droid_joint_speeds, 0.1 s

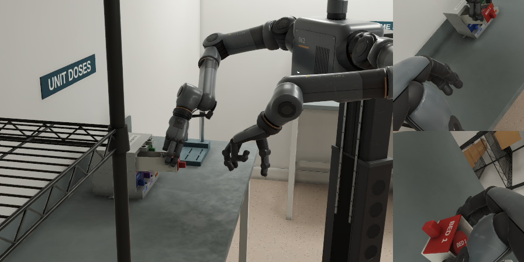R joints 53 63 -80 110 39 -33 16, 578 -120 139, 25 -15 -95, 50 87 -1, 52, tips 16 11 124, 27 80 124, 6 80 124, -14 43 56. L joints 26 89 -33 117 102 -48 -26, 522 290 252, 0 1 -100, -58 81 1, 72, tips 17 -2 124, 28 -91 125, 6 -91 124, -13 -40 66. Torso joints 824. Base. Camera 1152 1401 771, -38 -87 -31, -92 40 0

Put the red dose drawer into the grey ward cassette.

[-0.03, -0.19, 0.10, -0.22, -0.15, -0.16, 0.25, 0.61, 0.000, 0.000, 0.000, 0.000, 0.000, 0.000, 0.000, 0.000, 0.000, 0.000, 0.000, 0.000, 0.00, 0.00, 0.00, 0.00, 0.00, 0.00, 0.00, 0.25, 0.000, 0.000, 0.000, 0.000, 0.000, 0.000, 0.000, 0.000, 0.000, 0.000, 0.000, 0.000, 0.000, 0.000, 0.000, 0.00]
